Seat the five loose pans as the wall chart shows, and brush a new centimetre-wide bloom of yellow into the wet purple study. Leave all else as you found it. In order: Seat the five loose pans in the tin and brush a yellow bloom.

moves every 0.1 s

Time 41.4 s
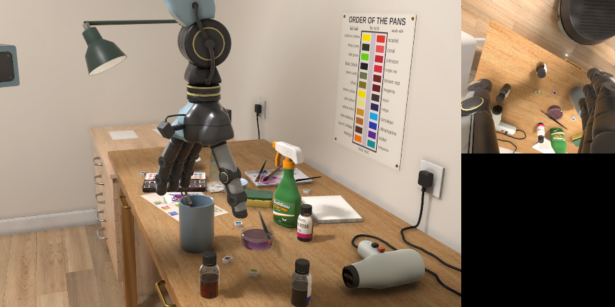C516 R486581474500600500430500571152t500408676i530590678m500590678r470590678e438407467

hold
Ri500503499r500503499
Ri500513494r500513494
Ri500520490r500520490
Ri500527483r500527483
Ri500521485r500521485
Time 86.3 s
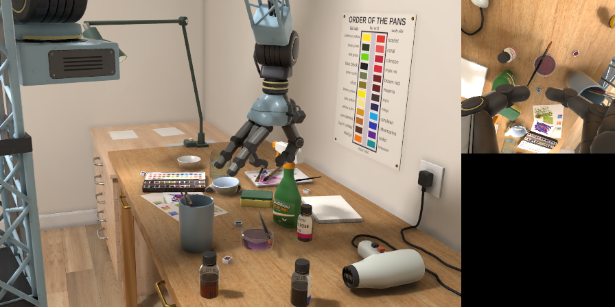C516 R522590538498600501414499449023t500475658i530625656m500522660r470625657e486435469

R471542466499486499500m500501500e497521481
R468544468499489499500e498525480
R466546471499492499500e498532477
R465546475500496499500
R465546477
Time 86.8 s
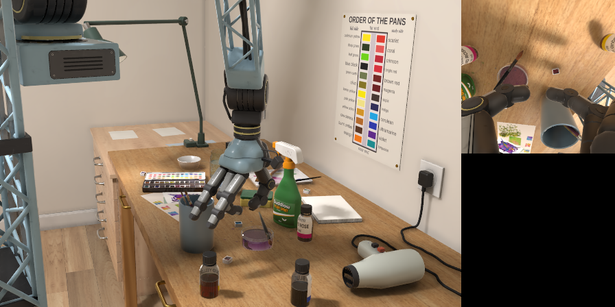C516 R506613522500600500425500434024t500475658i530625656m500522660r470625657e485449458

R470541482e495541478
R479533488499500500500e495536481
R489520494
R495509498
hold
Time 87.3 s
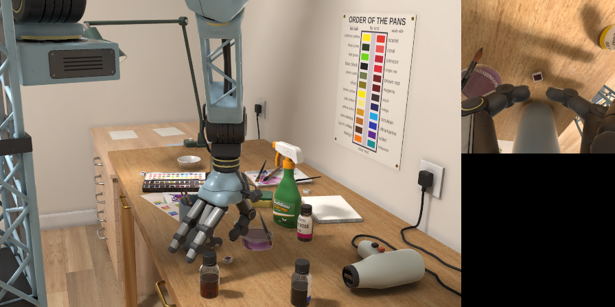C516 R496627517500600500425500434024t500475658i530625656m500522660r470625657e483464450

hold
hold
R501507499
R502514497
R502519497
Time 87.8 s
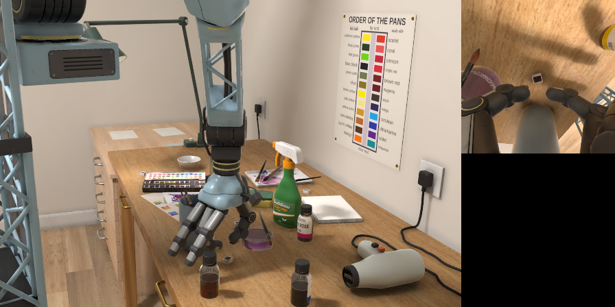C516 R497630517500600500425500434024t500475658i530625656m500522660r470625657e483467450

R502518497500499500500
R500516498
R500513499
R500508500
hold
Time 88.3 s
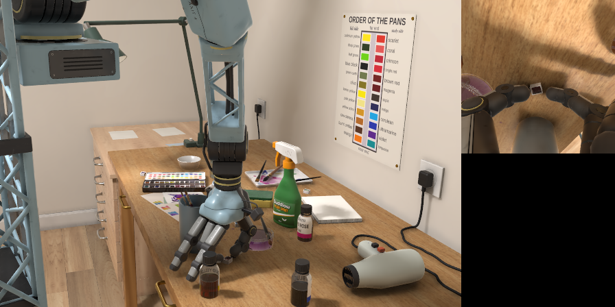C516 R497637516500600500425500434024t500475658i530625656m500522660r470625657e485473450

hold
hold
R500500500t500504500m500496500
Rt500505500m500495500
Rt500505500m500495500
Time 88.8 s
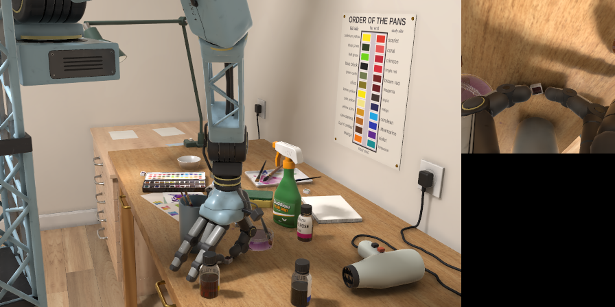C516 R497637516500600500425500434019t500478658i530625656m500520660r470625657e485473450

Rt500504500m500495500
Rt500503500m500495500
Rt500503500m500495500
Rt500499500m500499500
Rt500500498i500496503m500498498r500497503
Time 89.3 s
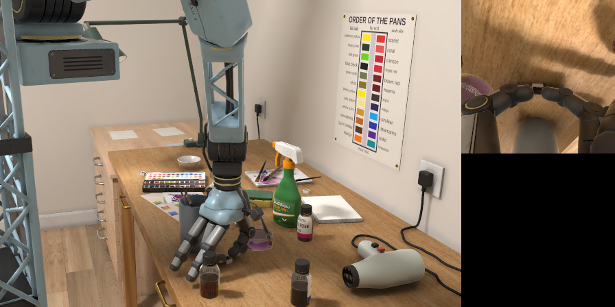C516 R497637516500600500425500434011t500481659i530625656m500515661r470625657e485473450

Ri500495505r500494505
Rt500502499i500495504m500497499
Ri500494505
Rr500496503
Ri500496503
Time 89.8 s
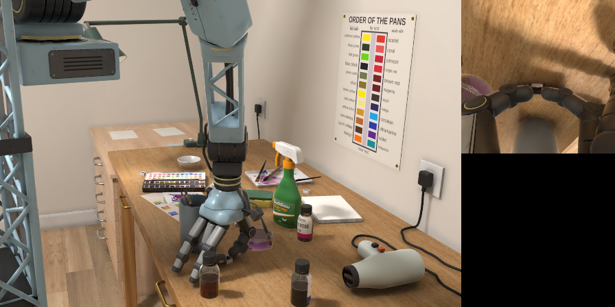C516 R497637516500600500425500434011t500480658i530617663m500515660r470618663e485473450

hold
R500499500
R500497500
R500492500
R500488500e496490498
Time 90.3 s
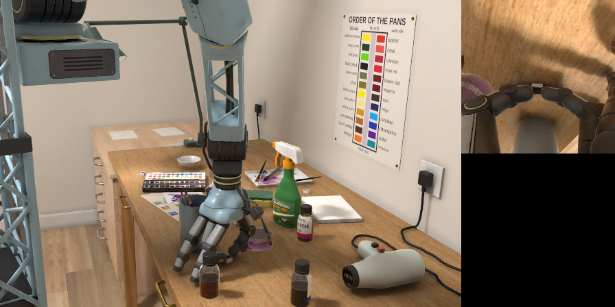C516 R497636516500600500425500434011t500480658i530615665m500515661r470616664e485472450

R500484500
R500483500
R500488500
hold
hold
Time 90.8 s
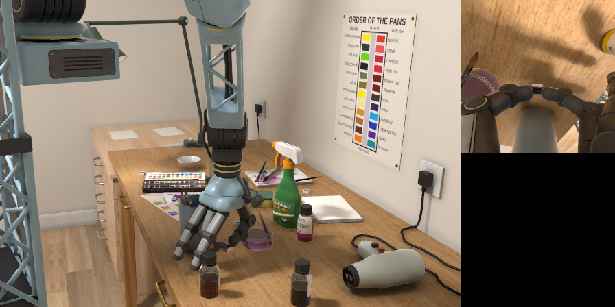C516 R497630516500600500425500434011t500480658i530615665m500515661r470616664e483466450

hold
R504488505
R510477511500499500500
R517469522500494500500e512469524
R521469533500488500500e519469534
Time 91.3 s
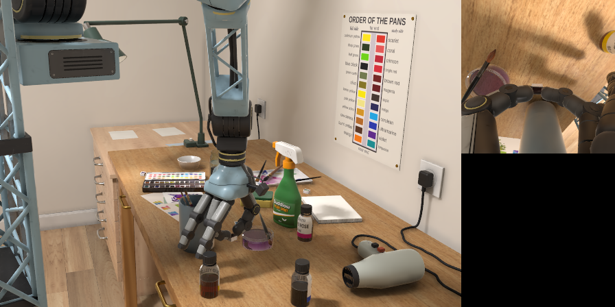C516 R501622520500600500427500431011t500480658i530615665m500515661r470616664e486458455

R520471541500481500500e524470542
R517475544500476500500e524474543
R511480544500474500500
R507482544500474500500
R504483545500473500500
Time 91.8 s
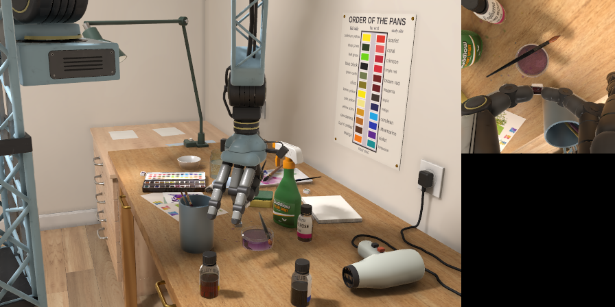C516 R509610541500600500459500409011t500480658i530615665m500515661r470616664e497446476

R501484547500473501500e517487540
R499485548500474501500e515491537
R496485550501477500500
R492486555501482500500
R488486559500488500500e515497543
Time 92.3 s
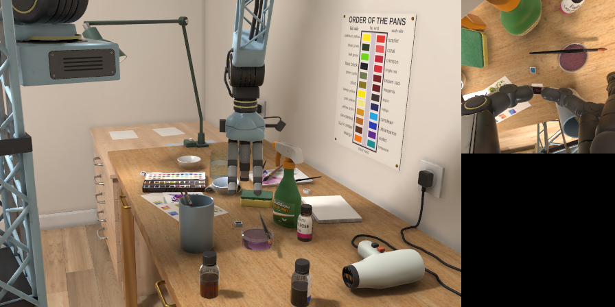C516 R508602566500600500500500400011t500480658i530615665m500515661r470616664e505441496

R484487563500494500500e516502546
R480489564e516504547
R476492564e515507550
R472495564e514510552
R468498562e512514554
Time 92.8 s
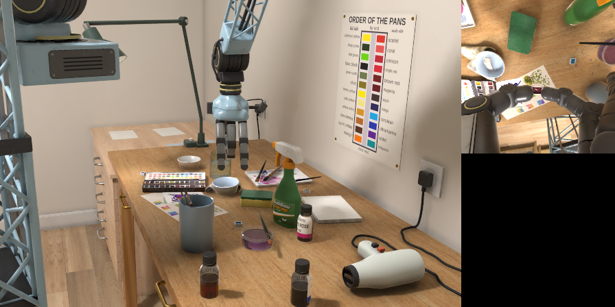C516 R498598598500600500506500400011t500480658i530615665m500515661r470616664e513443521

R466501560501499500500e511517555
R463508558e509521559
R461514554e508526559
R458523548e506533560
R458532540e505540556
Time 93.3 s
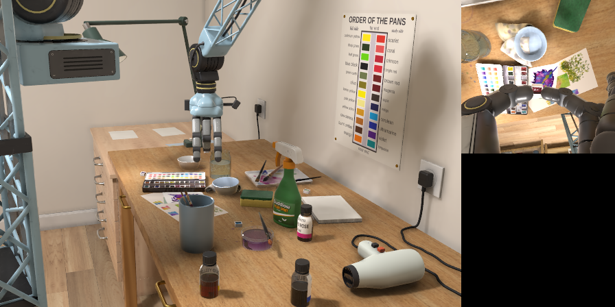C516 R480603626500600500507500400011t500480658i530615665m500515661r470616664e518454551

R463543527e504546548
R471549515e503550536
R482544505500500500500e503544521
R491533500
R497517499
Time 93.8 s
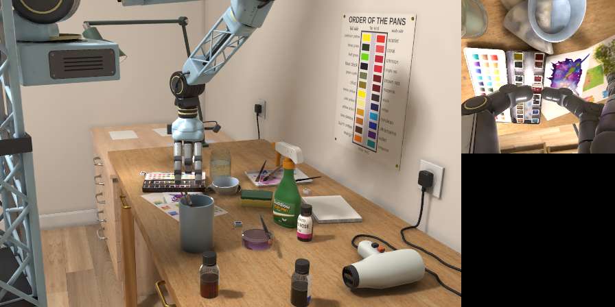C516 R467624634500600499506499400011t500480658i530615665m500515661r470616664e520476568

R499506499
hold
hold
hold
R502503501499501496500
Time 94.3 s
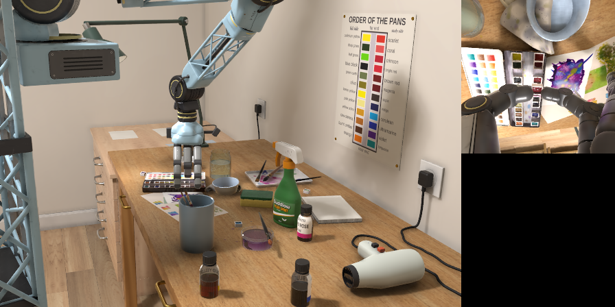C516 R467625634500600500507500400011t500480658i530615665m500515661r470616664e520477568

R505506501498501492500
R506509502497501490500
R506511502497501490500
R504511502497501491500
R503510501498500494500
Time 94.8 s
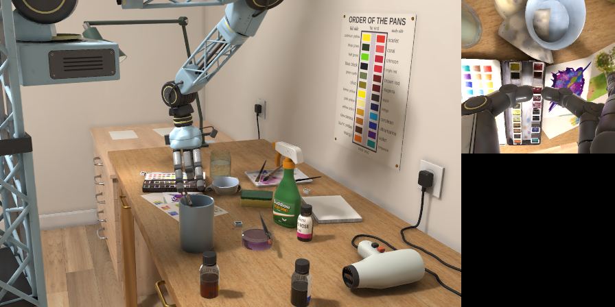C516 R470630634514599495504495400011t500480658i530615665m500515661r470616664e517480578

R502508501
R501507500500500499500
R500505500
hold
R500501500
